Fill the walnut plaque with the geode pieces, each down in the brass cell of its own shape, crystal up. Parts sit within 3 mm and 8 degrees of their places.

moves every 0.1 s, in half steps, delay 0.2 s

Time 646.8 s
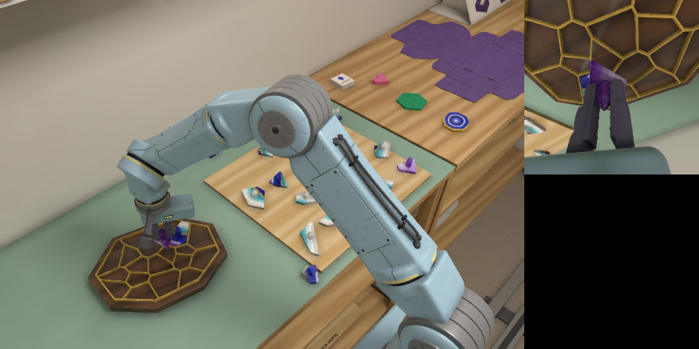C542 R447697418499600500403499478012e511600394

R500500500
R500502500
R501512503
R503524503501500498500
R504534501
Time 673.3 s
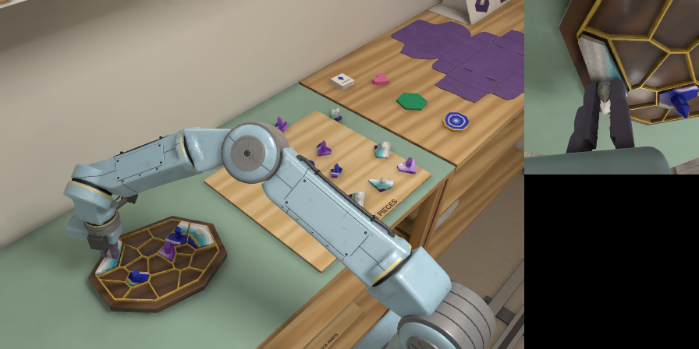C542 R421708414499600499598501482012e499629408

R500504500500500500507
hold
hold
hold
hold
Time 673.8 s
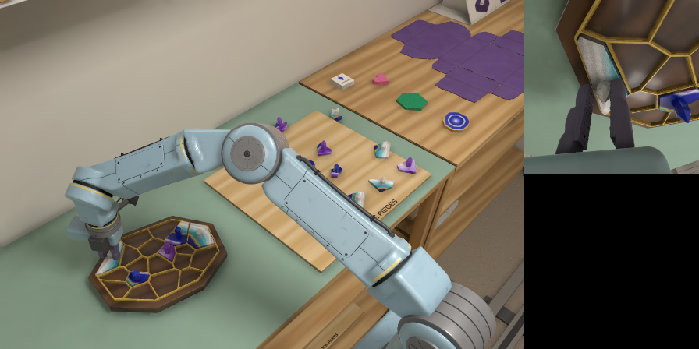C542 R421709414499600499598501482019e498630408

R502488501
R503474499
R503458499
R502452501500502500500
R508454507500510500500
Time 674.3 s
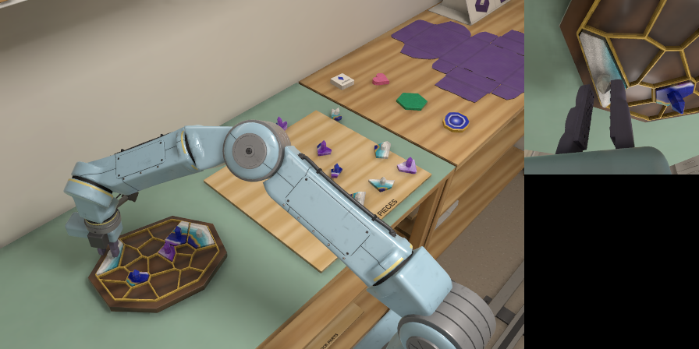C542 R421705414499600499598501482019e499628408

R518464514501520498505
R532480525501534498500
R542494532498546499500
R554498541498558499500
R563500546500568500500e550470527
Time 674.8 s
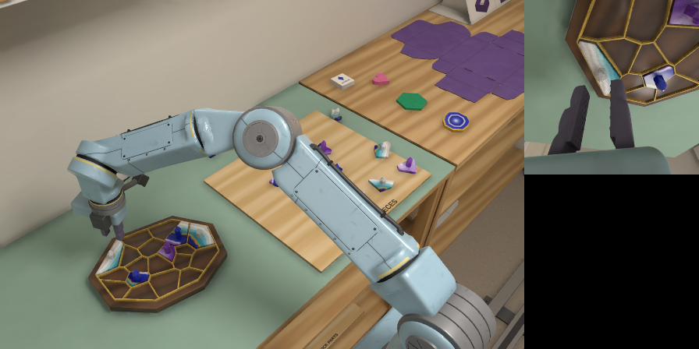C542 R426696418499600500593501462024e504620408

R568500549500572500500
R568500551498572499500
R568500551500574500500
R568500551500574500500
R569500552498574499500
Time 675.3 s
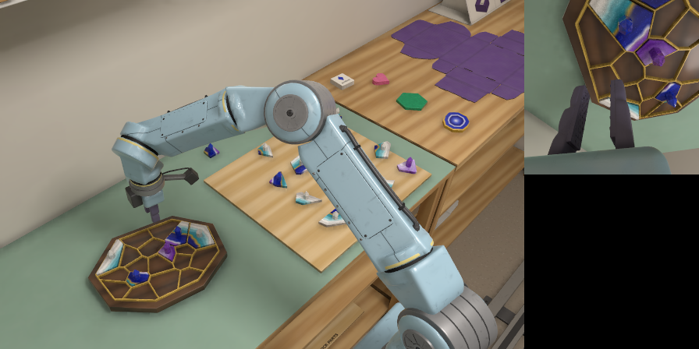C542 R444695431499600499550500414024e517612414

R568500551498574499500
R566500549501572498500
R568500551501574498500
R568500551500574500500
R566500549500572500500e535488509
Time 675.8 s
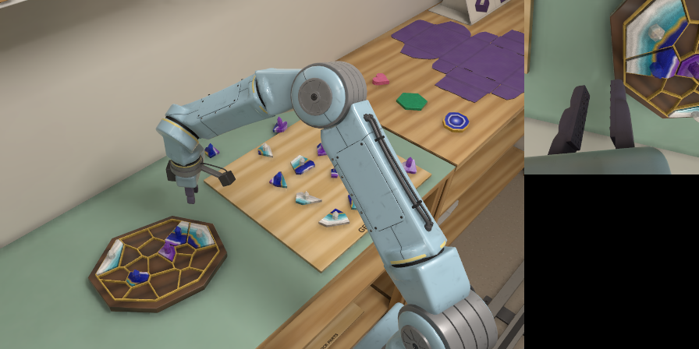C542 R463695445499600500481500402024e528605416

R566500551500572500500
R568500551498572499500
R568500551498572499500
R568500551501574498500
R568500551501574498500
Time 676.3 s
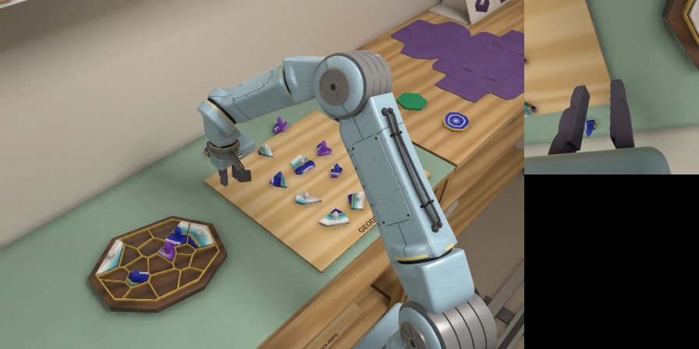C542 R481696459499600499422499437024e537601417

R566502551500572500500
R564510548500570500500
R562518547500568500500
R556522541500560500500
R544520533500546500500
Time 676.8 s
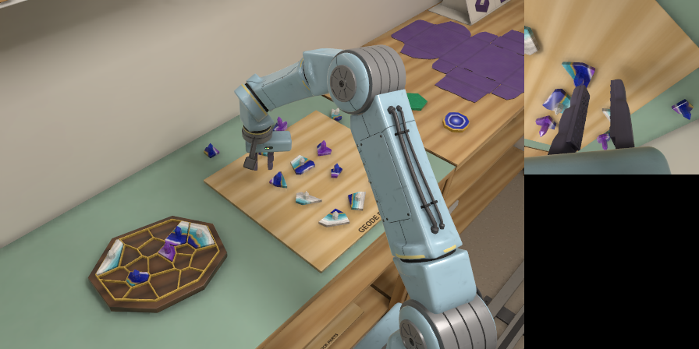C542 R499697473500600500400500501024e542600419

R527516521500530500500
R517512514500518500500
R508508507501510498500
hold
hold
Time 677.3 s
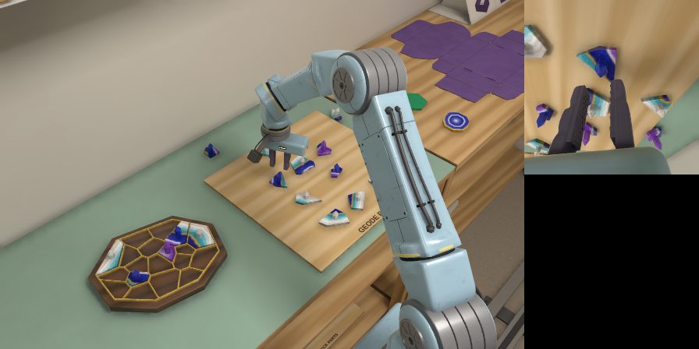C542 R508702480500600500406500535024e544603422

hold
R501508496499498502500
R504518493
R504528495501498503500
R501532498
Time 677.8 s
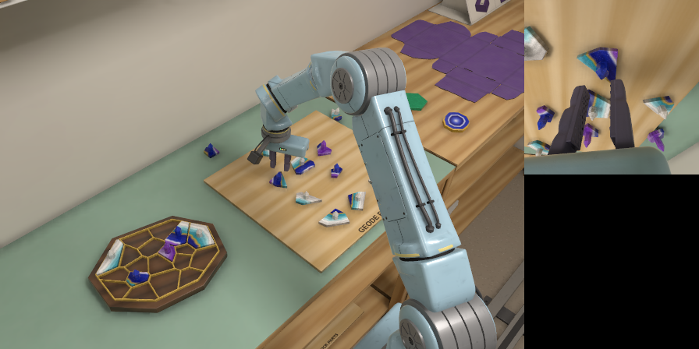C542 R509703479500600499406500535024e544603423

R500530500e503516516
R500524500
R502518501
R500510500500500500483
R503506499
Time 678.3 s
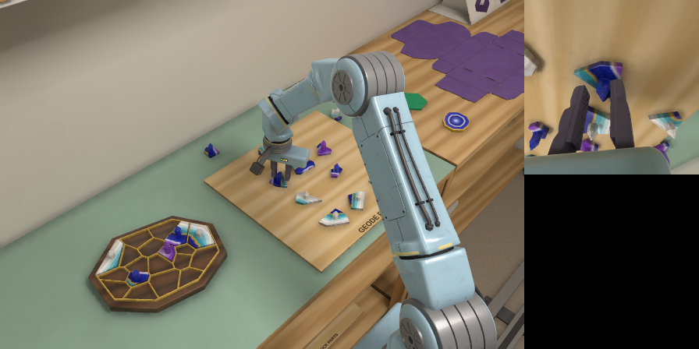C542 R509710479499600500406499534024e544607426

hold
R503500499
hold
hold
hold
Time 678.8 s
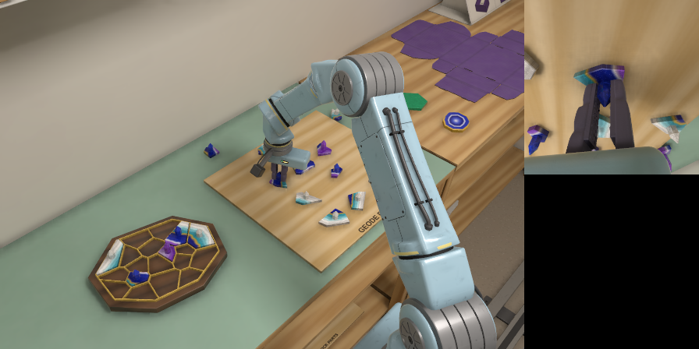C542 R510711479499600500406499534012e544607426

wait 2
R500488500
R500472500
R497454497500496500500
R490442493500490500500
R478438482500478500500
R466444474500466500500
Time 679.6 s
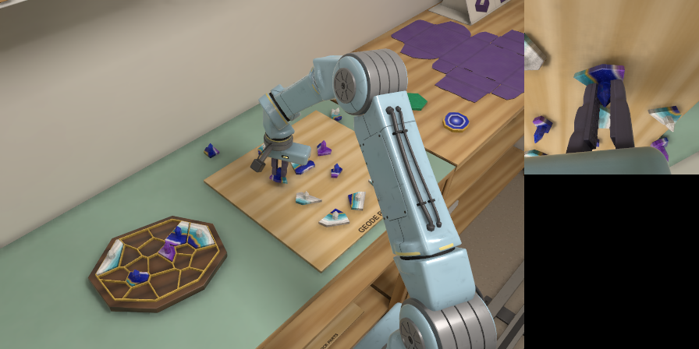C542 R509706479499600500406499533012e545604424

R451462463501450498500
R441480454501438498500
R433490447500430500500
R430496444500428500500
R430500444500428500500
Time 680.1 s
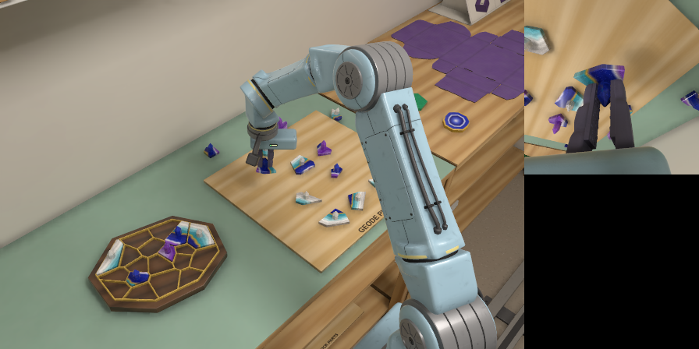C542 R499693470499600500400499495012e543598417

R428502443500426500500
R429502446500426500500e477510499
R429500446502428501500e475512500
R429500446502428501500
R428500443500426500500
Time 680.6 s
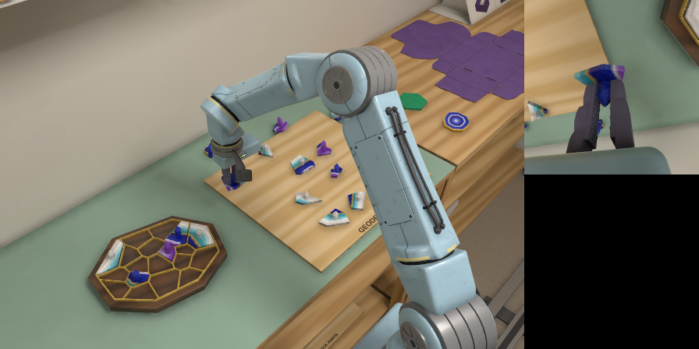C542 R479693455499600499427499432012e537599415

R430500444500426500500
R431500446500428500500
R429500446500428500500
R429500446500428500500
R430500444500426500500
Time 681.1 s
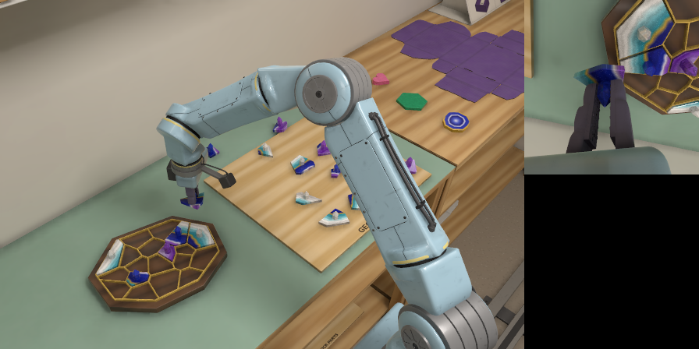C542 R460693440499600499489499401012e528603414

R429500446500428500500
R431502446500428500500
R435504447500432500500e455534490
R443510454500440500500e459534491
R455516464500454500500e465530491
